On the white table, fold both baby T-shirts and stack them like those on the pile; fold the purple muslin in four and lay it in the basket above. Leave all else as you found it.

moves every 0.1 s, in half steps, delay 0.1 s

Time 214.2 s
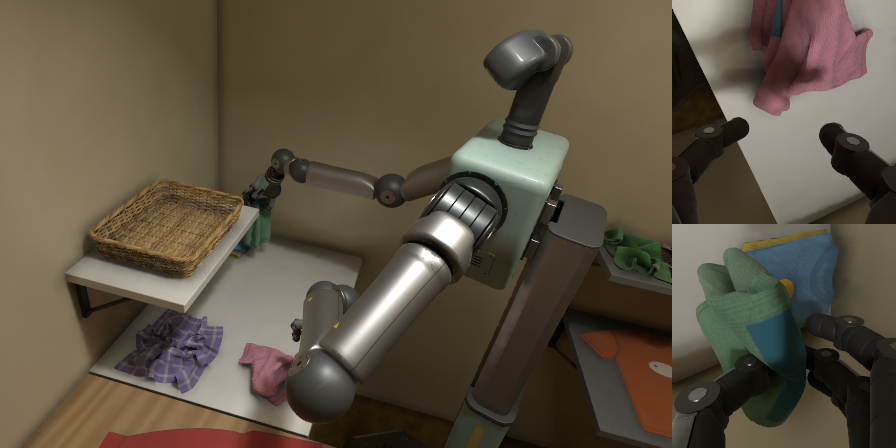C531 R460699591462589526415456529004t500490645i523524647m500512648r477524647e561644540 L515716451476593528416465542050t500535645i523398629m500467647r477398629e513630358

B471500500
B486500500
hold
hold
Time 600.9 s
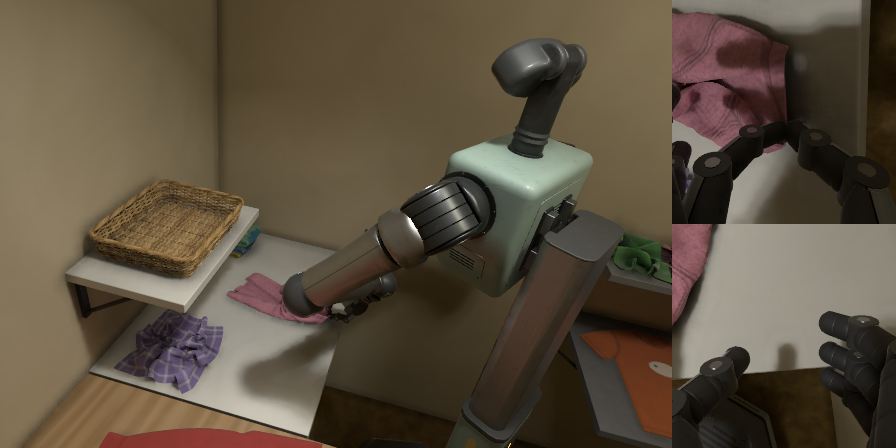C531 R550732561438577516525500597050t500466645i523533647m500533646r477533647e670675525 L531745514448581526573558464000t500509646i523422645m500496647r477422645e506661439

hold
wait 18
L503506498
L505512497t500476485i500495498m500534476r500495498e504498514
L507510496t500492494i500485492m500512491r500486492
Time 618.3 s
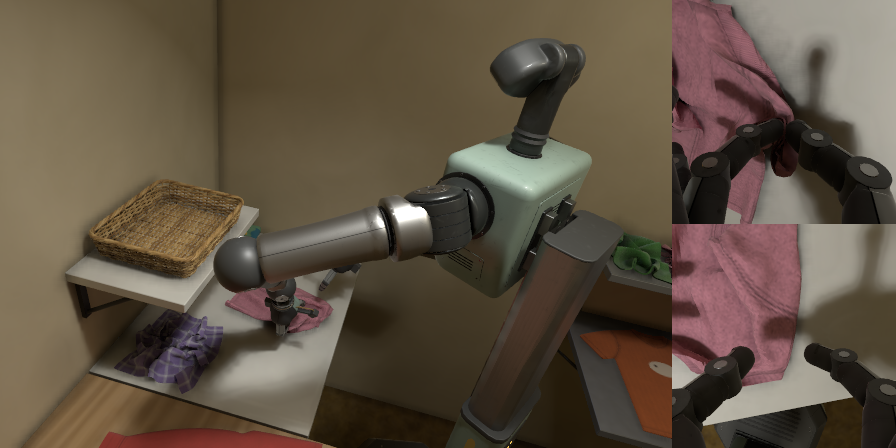C531 R524730537464593509540506592035t500470645i523602629m500523646r477603629e633680517 L497738491509593536476537410000t500510645i523421645m500493648r477417644e478621410

Rt500501500m500501500r500501499
Rt500501500m500504501r500504497 L503500501
R503500501t500501500r500503498
Rr500502498 L504498502
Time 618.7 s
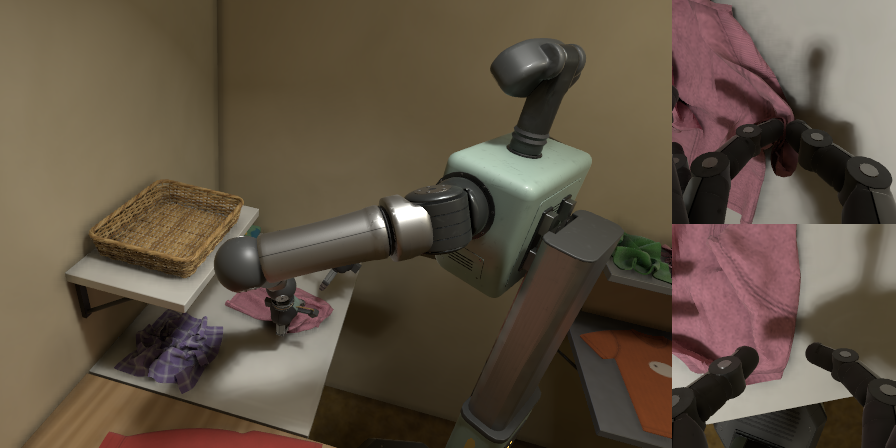C531 R524730537464593509540506592033t500473645i523602629m500524646r477600631e633680517 L497739491509593536476537410000t500510645i523421645m500493648r477417644e478621410

hold
Rr500501499
Rr500503497
hold
R503496501 L503496498
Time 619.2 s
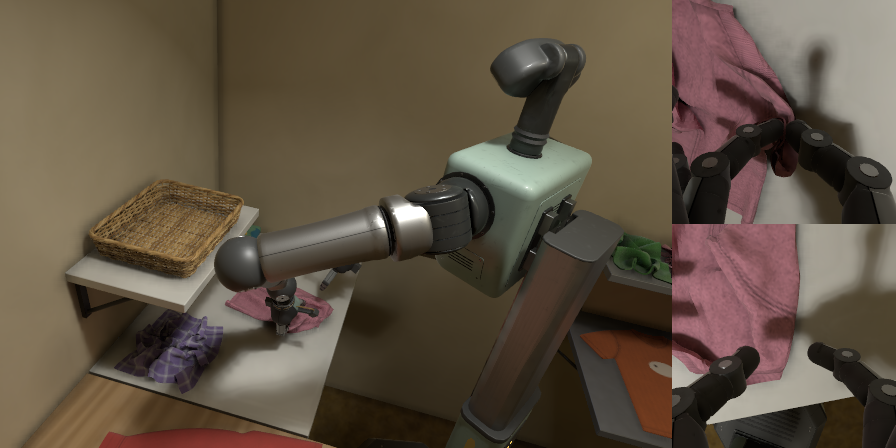C531 R524730537464593509540506592034t500473645i523602629m500525647r477601631e633680517 L497739492509593536476537410000t500510645i523421645m500493648r477417644e478621410

Re494512501 Le497504499
Re493524495 Le495510496
Re490532487 Le496514493
Re487534482 Le497516490
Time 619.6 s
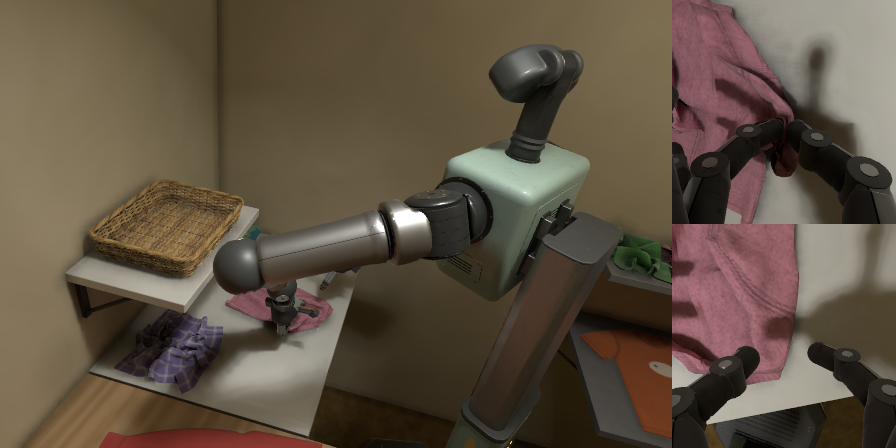C531 R524730537464593509540506592034t500473645i523602629m500525647r477601631e633682516 L498738491509593536476537410000t500510645i523421645m500493648r477417644e477622409

Re486536480 Le497518490
Re485536478 Le497518490
R502498499e485534481 Le498518492
Re487528485 Le499516494
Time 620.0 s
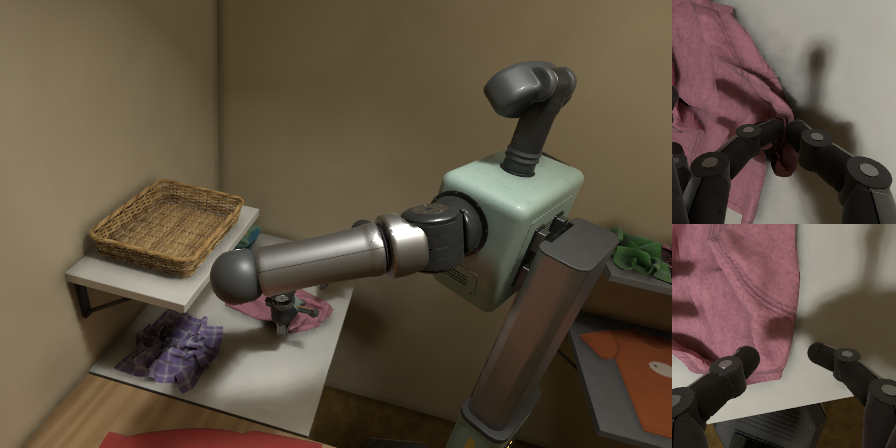C531 R524730537464593509540506592034t500473645i523602629m500525647r477601631e631690512 L498738491509593536476538410000t500510645i523421645m500493648r477417644e476626407

Re489522488 Le498512497
R503500501 L503500501
hold
hold
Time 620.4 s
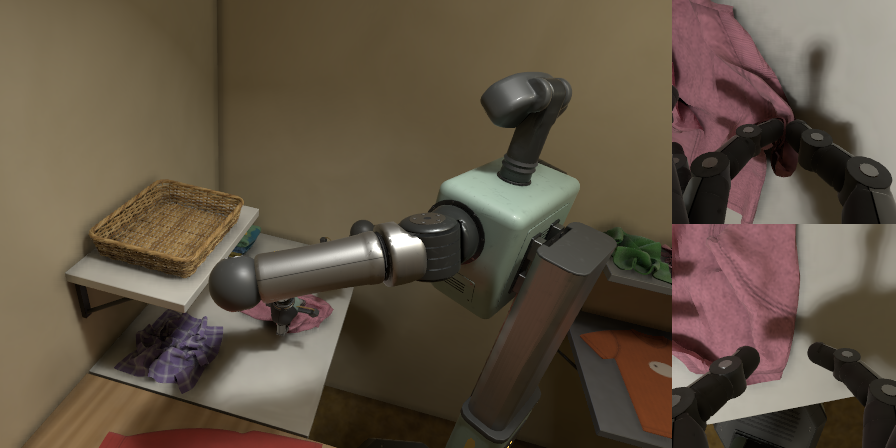C531 R524730537464593509540506592034t500473645i523602629m500525647r477601631e629695509 L497738492509593536476538410000t500510645i523421645m500493648r477417644e476628405

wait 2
R502498499
hold
Re490500510
hold
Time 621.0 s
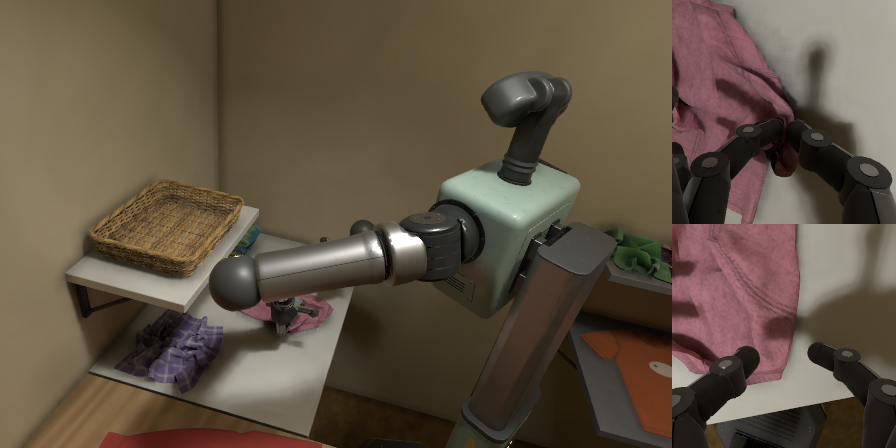C531 R524730537464593509540506592034t500473645i523602629m500525647r477601631e629695509 L497738492509593536476538410000t500510645i523421645m500493648r477417644e476628405

Rt500501500m500498500r500502498e486498515
R491502508501490497500m500497499
R476506518501476495500t500506498i500499501m500490497r500500499
R467508519500468493500t500502500i500500499m500499500r500502498
